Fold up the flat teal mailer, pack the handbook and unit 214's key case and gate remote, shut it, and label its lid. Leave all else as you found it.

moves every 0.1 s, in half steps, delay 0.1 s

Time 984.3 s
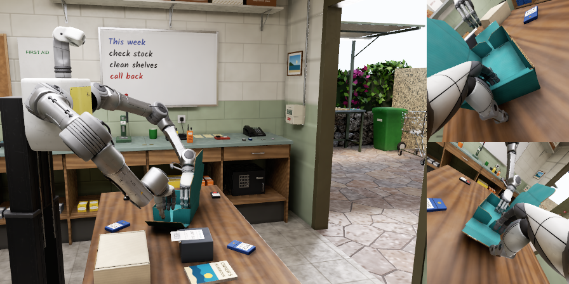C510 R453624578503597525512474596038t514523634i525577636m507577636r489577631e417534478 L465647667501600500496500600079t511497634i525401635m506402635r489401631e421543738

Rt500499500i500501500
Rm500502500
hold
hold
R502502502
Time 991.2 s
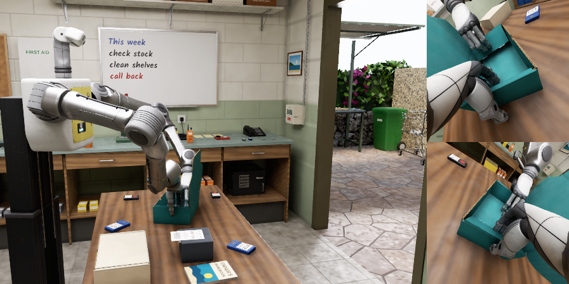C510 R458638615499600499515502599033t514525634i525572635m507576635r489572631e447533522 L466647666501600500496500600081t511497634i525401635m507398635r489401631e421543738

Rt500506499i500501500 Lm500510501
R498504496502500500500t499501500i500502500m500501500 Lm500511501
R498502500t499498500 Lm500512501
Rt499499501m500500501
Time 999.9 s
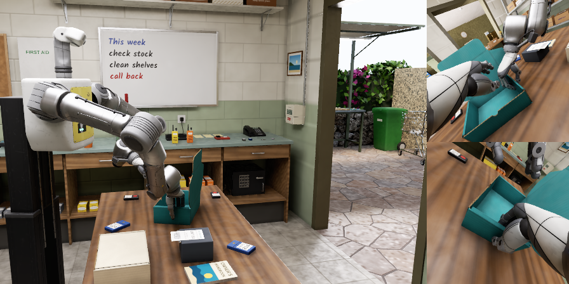C510 R458642611500600501517499599007t517542632i524564635m507566634r489566631e445537518 L432616632528594481410533529045t526411616i528355614m505346621r484361620e418560731

Rt497524489 Lt502493494i500496496m500495495r498490491
Rt496524489 Lt499504502i495516513m499516512r500501501
Rt496523490 Lt497518500i490551529m499563524r501536520
Rt496523490 Lt495537492i491584526m500604496r505589510
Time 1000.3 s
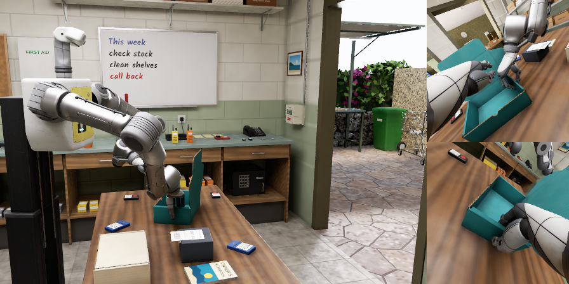C510 R458642611500600501517500599007t517542632i524564635m507566634r489566631e445537518 L432616631528594481410533529031t529399604i525358617m504346621r481349611e418560731

Rt496523490 Lt494546484i496579511m502594460r507602466
Rt496523490 Lt496536483m503551446r506569443
Rt496523490 Lt499516486r503522454
Rt496523490 Lt500505494i500508498m501501489
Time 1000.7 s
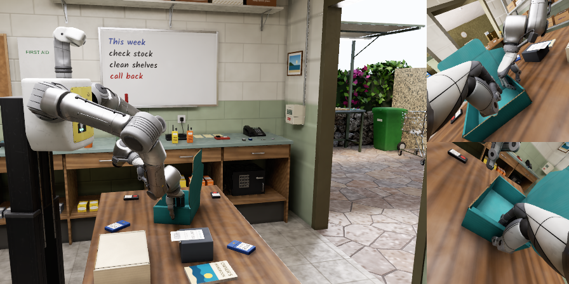C510 R458642611500600501517500599007t517542632i524564635m507566634r489566631e445537518 L432616632528594481410533529000t523448591i518442636m506452586r489457580e418560731

Rt496523490 Lt500502498i500504499m500501497
Rt495523490 L504504486i500502499r500500499
Rt495523490 L520520454500502500500t500502499i500502499
Rt495523490 L531534430e535532436
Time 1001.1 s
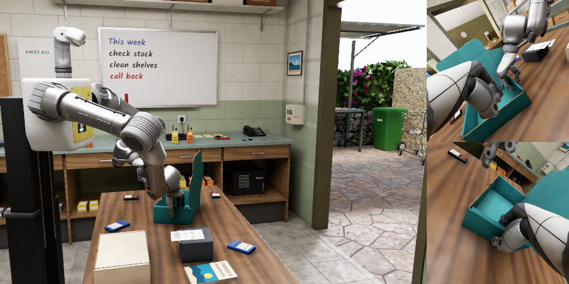C510 R458642611500600500517500599007t517542632i524564635m507566634r489566631e445537518 L433617630528594481410533529000t523451588i519448634m506453580r489457572e418561730

Rt495523490 L531542428500502500500t500501499i500501500e533530432
Rt495523490 L523542444i500502500e521526448
Rt495523490 L510540468i500501500e506522470
Rt495523490 L502534488e498516486
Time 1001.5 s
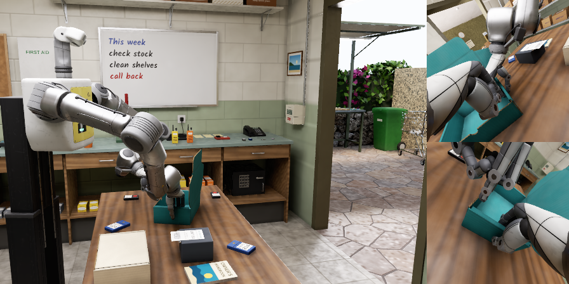C510 R458642611499600501517499599007t517542632i524564635m507566634r489566631e445537518 L439625616528594481410533530000t523452587i519449634m506453580r489457572e424567718

Rt495523490 L498518498i500499500
Rt494523490
Rt494523490 L498500500
Rt494523490
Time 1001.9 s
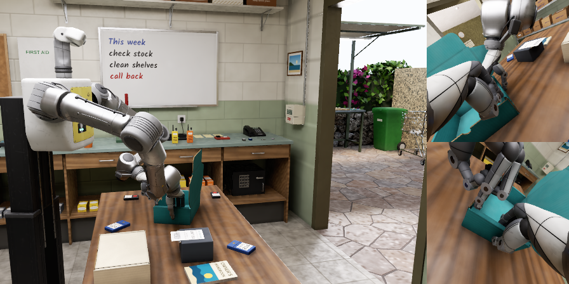C510 R458642611500600501517500599007t517542632i524564635m507566634r489566631e445537518 L439629616528594481410533530000t522453587i519451634m506453580r489457572e424570716

Rt494523490 L498502500
Rt494522490 L498506500
Rt494522490 L498512498i499497501
Rt494522490m500493497 L498516498
Rt493522490i498483493r500495498 L498522500i499496501
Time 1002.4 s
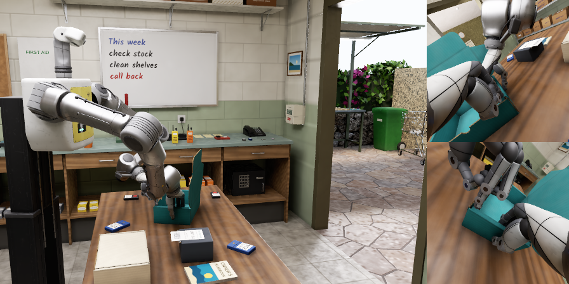C510 R458642610500600500517500599005t518543631i524563634m507565634r489566631e445537518 L439629616528594480411533530000t522453587i519450634m506453580r489457572e423570716

Rt493521490 L500526500i499496501
Rt493521491 L502530500
Rt493520491 L502532500
R500504502500500500500t493521491 L500534500
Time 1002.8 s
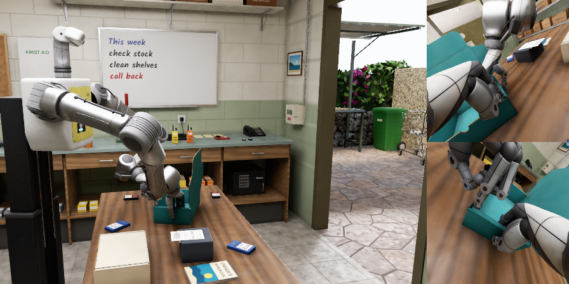C510 R458643610500600500517500599004t518543631i525563634m507564634r488565630e445537518 L439630616529593479411534530000t522453587i519450634m506453580r489457572e423571716

Rt493521491 Li499495502
R500500504t492521491 L500532500
Rt492521491 Li499495502
Rt492521491 Li499495502
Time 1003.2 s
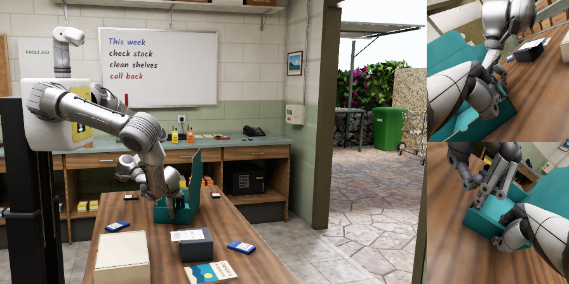C510 R458643610500600500517500599005t518543631i525563634m507564634r488565630e445538518 L439630616529593479411535530000t522453587i519449634m506453580r489457572e422571716

Rt492521491
Rt492521491
Rt492521491 Li499495501
R500500500t492521491 Li499494502
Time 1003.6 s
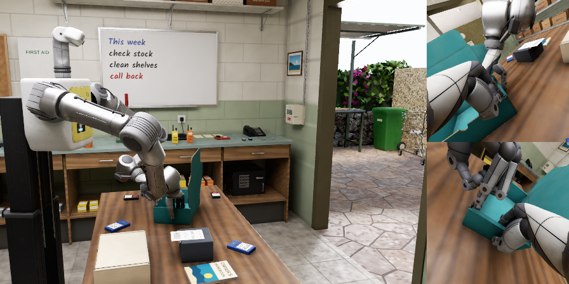C510 R458643610500600500517500599005t518543631i525563634m507564634r488565630e445538519 L439630616529593479411535530000t522452587i519449634m506453580r489457572e422571716

Rt492521491 L502532500
Rt492522491i497483493m499493498 Li499493502
Rt492522491 Li499494501
R500500500t492522491i498482493m500493497
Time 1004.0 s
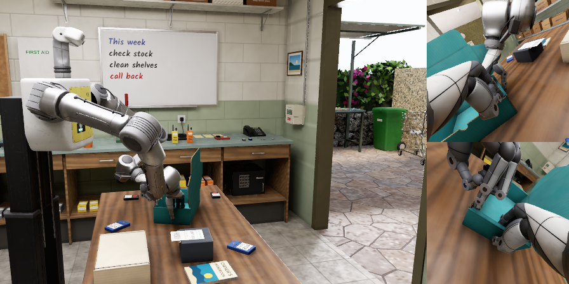C510 R458643610500600500517500599005t518543631i524563634m507564634r488565630e445538518 L439630616529593479411535530000t522452587i519448634m506453580r489457572e422571716

Rt492523490i499482492m500492496
Rt492523490i498481492 Li499494501
Rt492523490
Rt496518493i497485494m499494497r500497499 L502528502
Rt497507498i500494498m500498499r500499500 L502506502
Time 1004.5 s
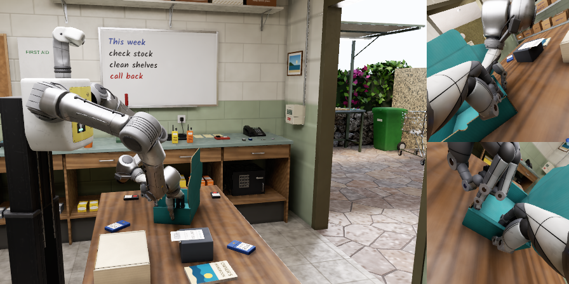C510 R458643610500600500517500599004t518543631i524563635m507564635r488565630e445538518 L439631616529593479411535530000t522453587i519449634m506453580r489457572e422571716

Rt500499500i501500500m501500500r500501500 L502478502504502504500i499493502e512484502
Ri501500500m500501500 L496450514506508504500i499492502e518458520
Rt500499500i501501500m500501500r500501500 L484436536510516506500i499495501e516430546
Rm500501500r500501500 L479454564510520506500i500501500e501414572
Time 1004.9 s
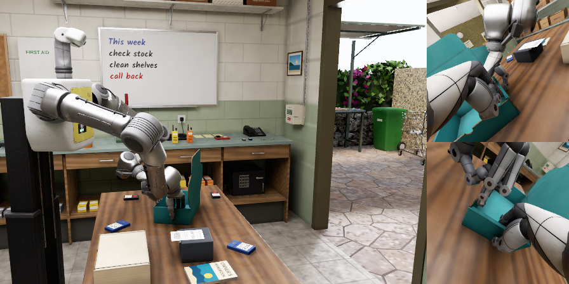C510 R458643610499600500517500599007t517541632i525564635m508565635r488566631e445538518 L439626617526594481411532533000t522452587i518446635m506453580r489457572e424568718

R496494500t500498500i500503500m500503500r500503500 L479478584510522506500e483408588
R496460502t499492501i500508500m500506500r500507500 L481490596510520508500i500501500e467404594
R494420504t497485501i499512499m499510500r500510500 L483494598510520508500e455402592
R490400492500502500500t497483502i499513500m499511500r500512501 L483492596510520508500e447400587
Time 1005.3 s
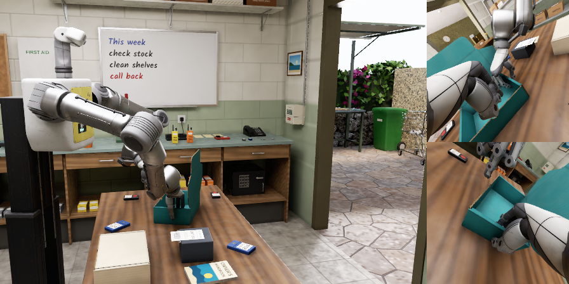C510 R458640610500600500517500599014t517538632i526568635m507569635r488570631e445535517 L435620633519597484416525548000t522452587i518447635m506453580r489457572e421550735

R488402472500504500500t497485501i499512500m499512500r500512501 L481494596510520508500e441400579
R485430440502514500500r500507500 L481492594510520508500e435404567
R483460412504524500500r500503500 L481494594510522508500e429406559
R481484394504528498500 L481494594510522508500e427410549
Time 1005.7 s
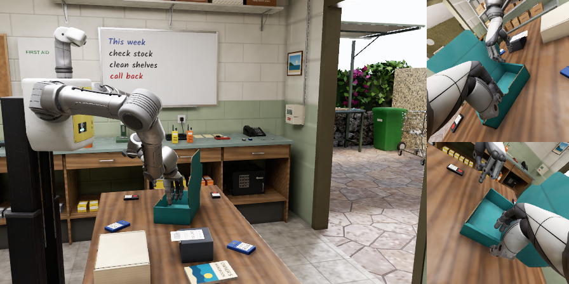C510 R456621605500600501522499598047t514520634i525583635m506583635r488584631e444519509 L431618654513599489423517561000t522452587i519449634m506453580r489457572e408530751

R481492390504528498500 L483494590510520508500
R481496388502528498500 L489496562508512506500
R481496390502528500500
R483498392502528500500 L500500504500500502500
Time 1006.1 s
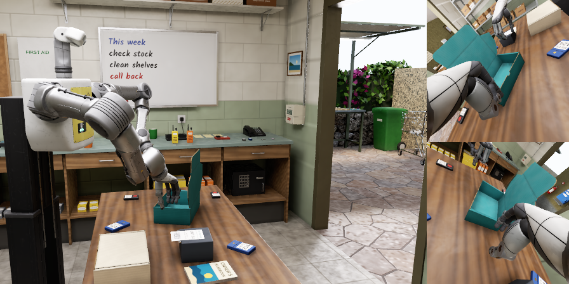C510 R453618583502600503541496591049t513519634i525584635m506584635r488584631e428521486 L427617671507600494431509571000t522452587i519449634m506453580r489457572e394515759

R483498390504528498500 L500502500500500502500
R481496392504528498500 L498500500
R479496392502528498500e397490441
R481496392502528498500e404484453
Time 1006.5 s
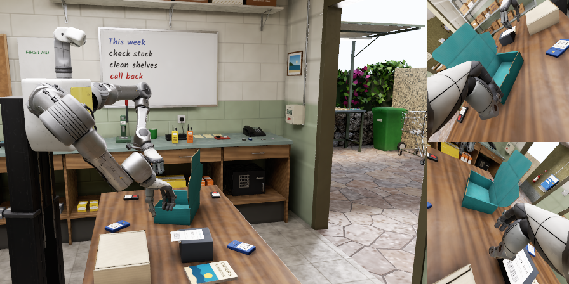C510 R450617561504600505558493581049t513519634i525584635m506584635r488584631e406522468 L427617671506600494431509572000t522452587i519449634m506453580r489457572e393514759

R481496398504526498500
R487498432502516500500
R494500472500506500500
hold
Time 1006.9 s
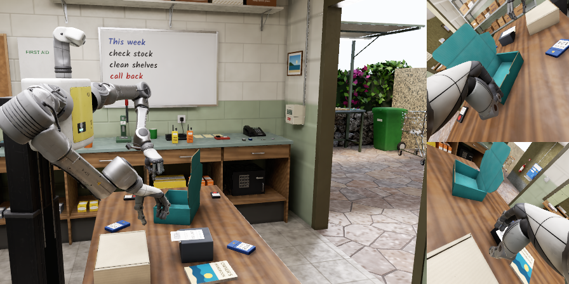C510 R447616541506600507571491570049t513519634i525584635m506584635r488584631e387519460 L427617671506600494431508572000t522452587i519449634m506453580r489457572e393514759

hold
hold
hold
R496498500
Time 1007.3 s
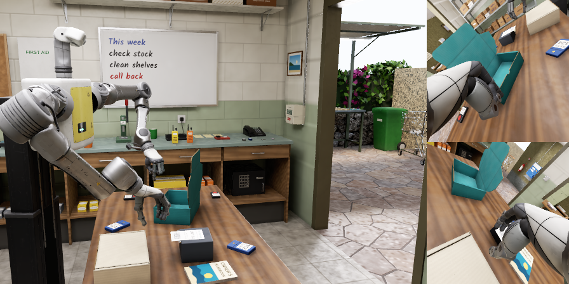C510 R447616541506600506572491569049t513519634i525584635m506584635r488584631e387519460 L427617672506600494431508572000t522452587i519449634m506453580r489457572e394514759

R496498502 L496498500
R496498502
hold
hold
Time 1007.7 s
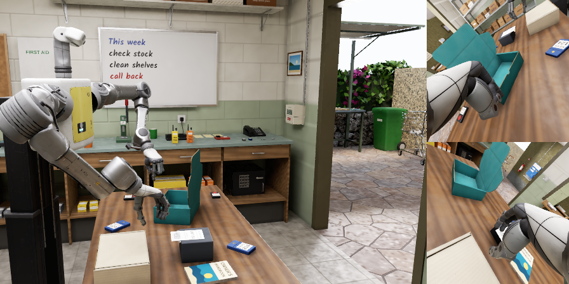C510 R447616541506600506572491569049t513519634i525584635m506584635r488584631e387519460 L427617671506600494431508572000t522452587i519449634m506453580r489457572e393514759

L496500500 B501500504
B503499516
B506497534
B509495551
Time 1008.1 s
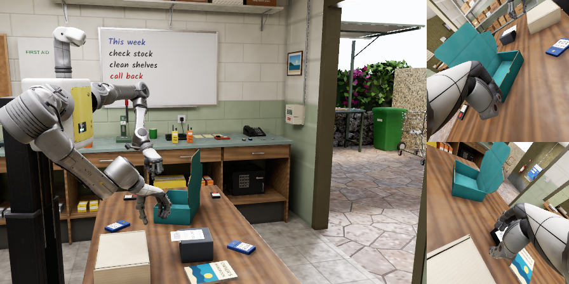C510 R449616544506600507569491571049t513519634i525584635m506584635r488584631e390519460 L425617674506600494429508570000t522452587i519449634m506453580r489457572e391515760

B511495560
B511495561
B509495554
B507496541
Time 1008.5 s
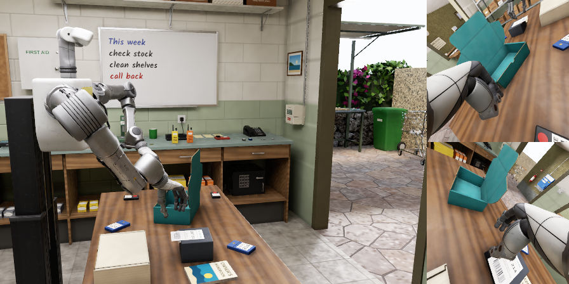C510 R464616562505600507556491582049t513519634i525584635m506584635r488584631e417519469 L418617686507600495418508557000t522452587i519449634m506453580r489457572e371515765

B504498523
hold
hold
hold
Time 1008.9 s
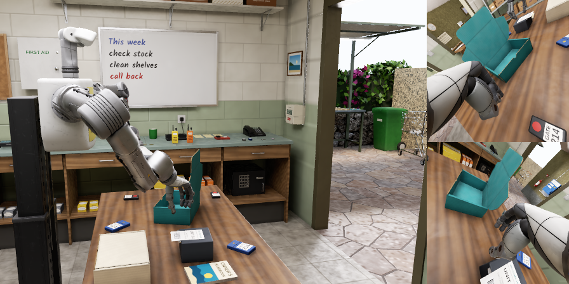C510 R467616569504600508551491585049t513519634i525584635m506584635r488584631e430519475 L415617690507600496415509552000t522452587i519449634m506453580r489457572e360515766

hold
R502500494500498500500
R520502458498484500500
R539504418498470500500
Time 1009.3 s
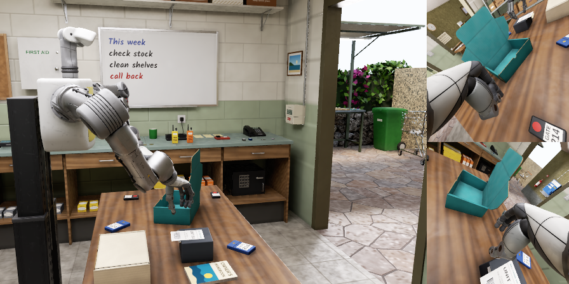C510 R468616567504600508550491586049t513519634i525584635m506584635r488584631e430519475 L415617690507600496415508552000t522452587i519449634m506453580r489457572e360515766

R549504395498462500500
R551504391498460500500
R549504395496460500500
R549506395496462500500
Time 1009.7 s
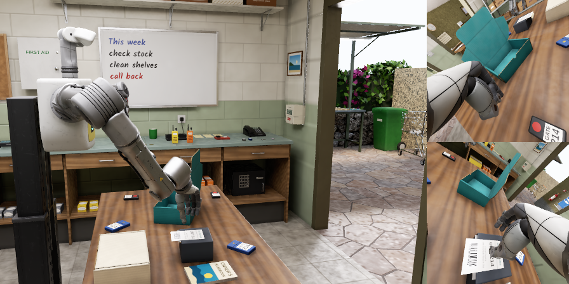C510 R479617546503600507525493597049t513519634i525584635m506584635r488584631e428512473 L415617690507600496415508552000t522452587i519449634m506453580r489457572e360515766

R549506397496462502500
R551504395496460502500
R551504395496460500500
R547512400494460500500
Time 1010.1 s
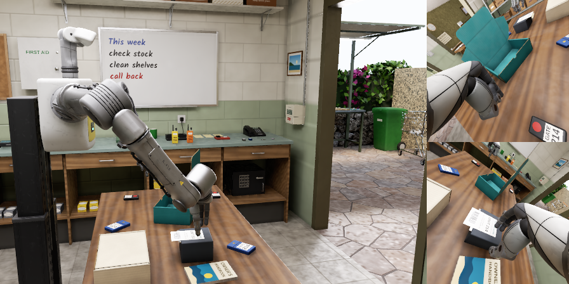C510 R489618525501600506497494600049t513519634i525584635m506584635r488584631e432513476 L415617690507600496415508552000t522452587i519449634m506453580r489457572e360515766

R537534424494460500500
R525554450494464500500
R512544478496476500500
R502518494
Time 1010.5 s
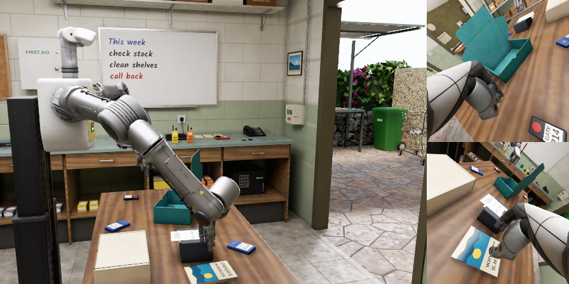C510 R497626510499600504471496596049t513519634i525584635m506584635r488584631e441523483 L415617690507600496415508552000t522452587i519449634m506453580r489457572e360515766

hold
hold
hold
hold
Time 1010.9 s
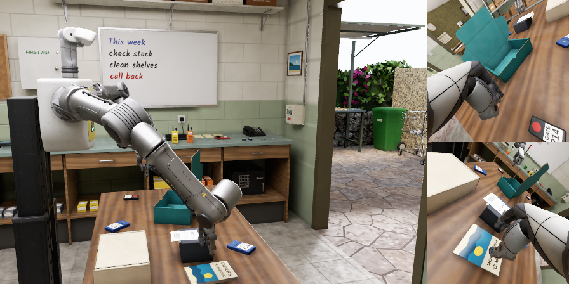C510 R497627510499600503469497595049t513519634i525584635m506584635r488584631e442525484 L415617690507600496415508552000t522452587i519449634m506453580r489457572e360514766

R502500502
hold
hold
R496498502
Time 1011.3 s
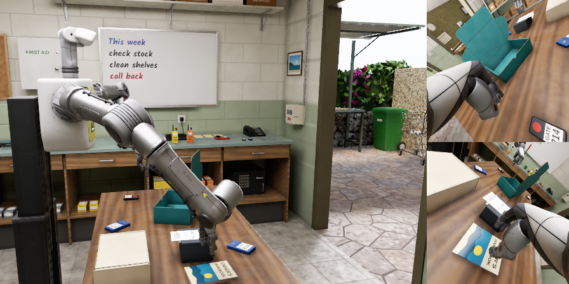C510 R497627510499600503469497595049t513519634i525584635m506584635r488584631e442525485 L415617690507600496415508552000t522452587i519449634m506453580r489457572e360515766

hold
R498498502
Rt500497500i500503500
Rt497484502i501519498m500511500r500505500
Rt494463496i501537491m500529495r500518498
Rt494453486i500545484m500546486r500539490
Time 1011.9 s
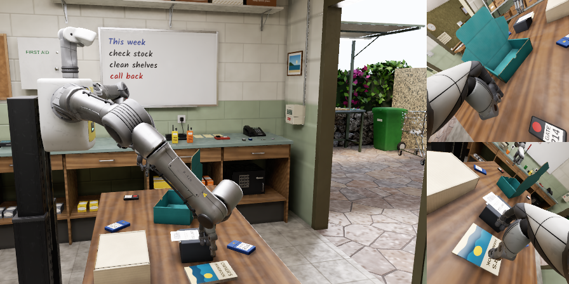C510 R497627510499600503469497595068t512509635i525595634m506590635r488587631e442525485 L415617690507600496415508552000t522452587i519449634m506453580r489457572e360515766

Rt495460480i499537481m500541482r501546483
Rt498476484i499522486m500530482r500538480
Ri500511491m500515489
Rr500510492
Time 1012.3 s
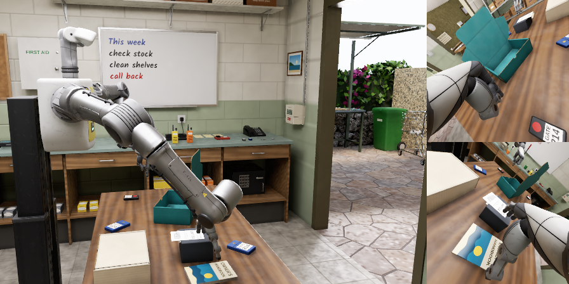C510 R497627510499600503469497595104t508480626i525639615m506639615r489637613e442525485 L415617690507600496415508552000t522452587i519449634m506453580r489457572e360515766

hold
hold
hold
R498536500i500499501m500499501r500499501
R498574500t500502501i500495504m500496504r500496505
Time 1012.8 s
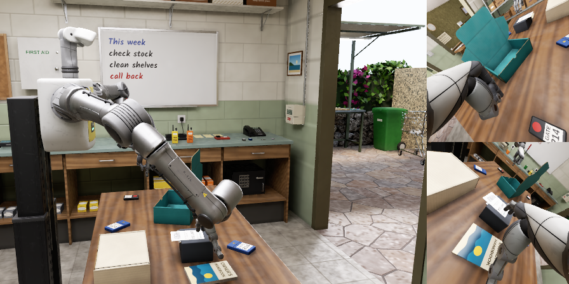C510 R497627510499600503469497595104t506461615i525642612m506642612r489643608e442525485 L415617690507600496415508552000t522452587i519449634m506453580r489457572e360515766

R498590500498502500500t501506504i500492508m500492508r500492508
R498578500498502500500t501508508i500490510m500490510r500490509
R494578502t501512509i499487511r500488509
R494580502t501511507i499482513r500485511
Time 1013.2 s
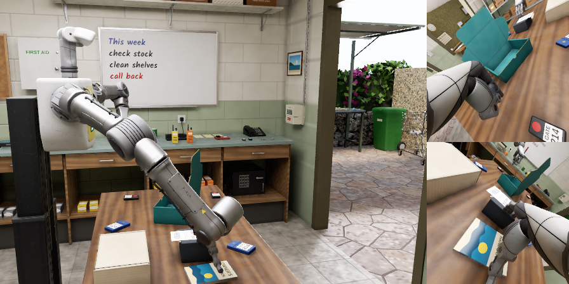C510 R498638510499600509470491595104t506466619i526643613m508644611r489640613e444538489 L414617690508600496415509552000t522452587i519449634m506453580r489457572e361514766

R506504500500500500500t501510505i500482513m499488510r500486510
R500500502498498504500t500498500i497487507m496488509r499493502
Rt499490493i498491503m497491504r499499497
Ri499502497m499500499r500506494
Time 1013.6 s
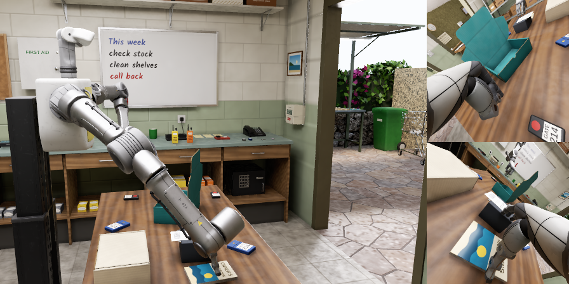C510 R498638511497597523469477592104t507477626i526632623m507634621r489629621e444547492 L415618690507600496415509552000t522452587i519449634m506453580r489457572e360515766

Ri497500500r500503498
Ri497499500
R500506502m499495503r500501500
R502506502i498499500
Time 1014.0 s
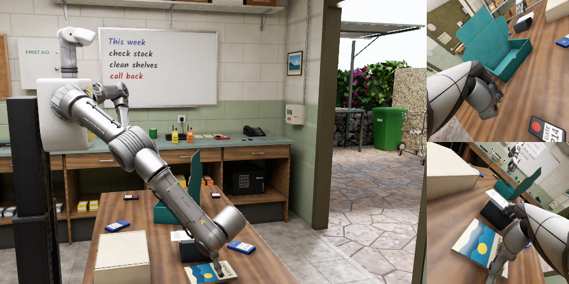C510 R498638510497598519469481593104t506466619i526635619m507638617r489636615e444545492 L415617690507600496415509552000t522452587i519449634m506453580r489457572e360515766

R502504500m499495504 L500500500
R500502498492502498500i498499501
Rm497494505
R498500498i500500501m497493505
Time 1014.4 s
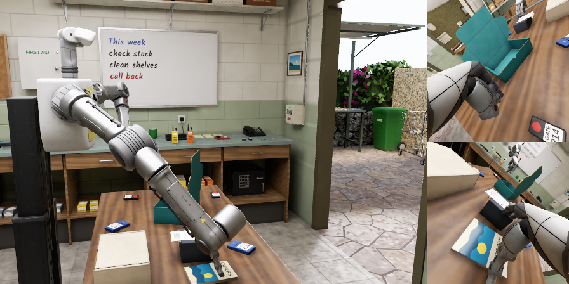C510 R498638510497598518469482594104t506466619i524635618m508638617r489636615e444543491 L415617690507600496415508552000t522452587i519449634m506453580r489457572e360515766

Ri501501500
R500500498m498492505
R498498498m498492504
R498496498494502500500t500501500i500498502r500498502
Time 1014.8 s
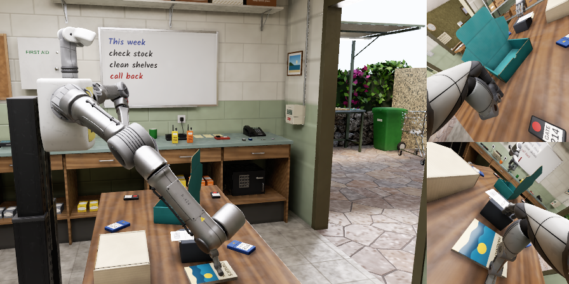C510 R498637510498599517469483594104t506466619i524635619m507638619r489636615e444542490 L415617690507600496415508552000t522452587i519449634m506453580r489457572e360515766

R492486496488502498500t500503504i500494505m500492505r500495505
R488474494480502498500t501508507i500491507m500489507r500491507
R482466494478500496500t501511507i500489508m501487509r500489508
R480464494480500496500t501512506i500489508m501485510r500489508
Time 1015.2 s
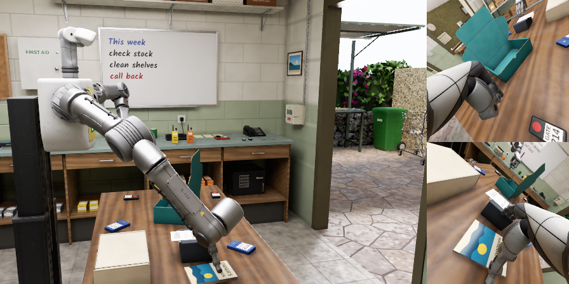C510 R497635509498599510470490595104t506470623i524630623m505634622r489631620e442535487 L415617690507600496415508552000t522452587i519449634m506453580r489457572e360515766

R486474496488500498500i500495504m500495504r500495504
Ri500495503m500495503r500495503
Rt500502500
Rt499493497m500498501
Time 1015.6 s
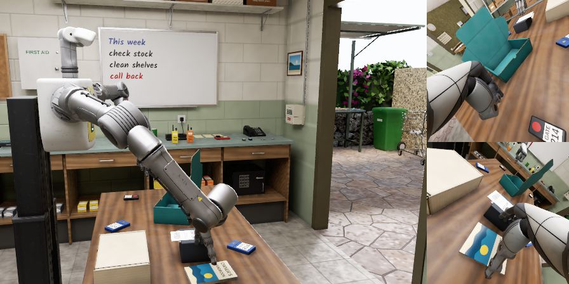C510 R495630508500600501470499595104t508482630i524621630m506622631r489622627e440527483 L415617690507600496415508552000t522452587i519449634m506453580r489457572e360515766

Rt499501500i500494502m500496501
Rt500497498i501500500m500499500
Rt500501499
Rt500502500i500503499
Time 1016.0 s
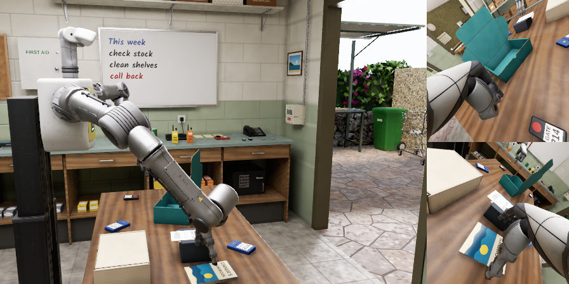C510 R495630508500600501470499595104t508481628i525616632m506617632r489619628e440527483 L415617690507600496415508552000t522452587i519449634m506453580r489457572e360515766

Rt500507502i500499500
Rt500519505i499491503m500496501
Rt500501501i500501500m500501500
Rt499504501i500498500m500499500
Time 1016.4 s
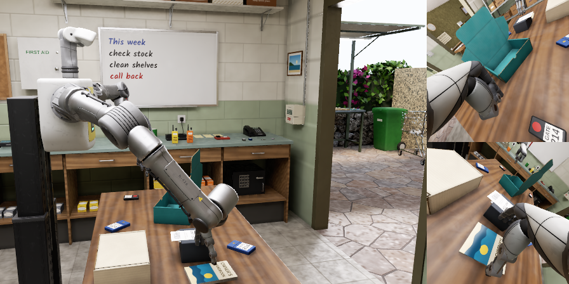C510 R495630508500600501470499595104t509487630i525615632m506618632r489619628e440527483 L415617690507600496415508552000t522452587i519449634m506453580r489457572e360515766

Rt499492498i500505498m500502499
R496496498m500501500
hold
hold
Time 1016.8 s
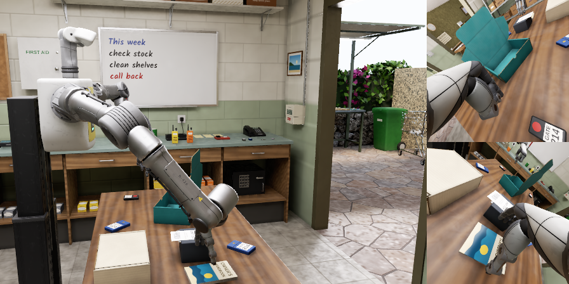C510 R495630508500600501470499595104t508486630i525617632m506618632r489619628e440527483 L415617690507600496415508552000t522452587i519449634m506453580r489457572e360515766

hold
R498518502
R498538502
R498548502
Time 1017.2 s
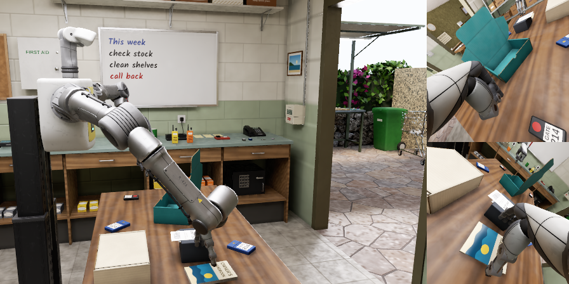C510 R495633508500600501470499595104t508484629i525618631m506619632r489619628e440527483 L415617690507600496415508552000t522452587i519449634m506453580r489457572e360515766

R498546502502500502500
R496546504
R496544504
R498538502
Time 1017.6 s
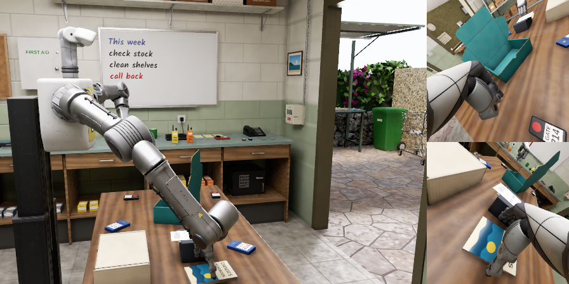C510 R495643508498600502470497595104t508484629i525618631m506619632r489619628e442537487 L415617690507600496415508552000t522452587i519449634m506453580r489457572e360515766

R498528500
R498516502
hold
hold
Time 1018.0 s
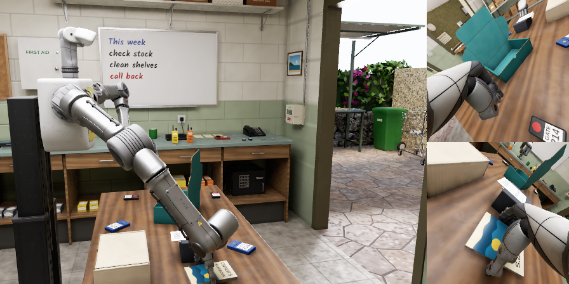C510 R495648508499600502470498595104t508484629i525618631m506619632r489619628e443543490 L415617690507600496415508552000t522452587i519449634m506453580r489457572e360515766

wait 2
R498498500t500500501i500499501m500499501r500498501
Rt500504503i500496503m500495503r500495503
hold
Rt501506503i500493503m500494502r500495502
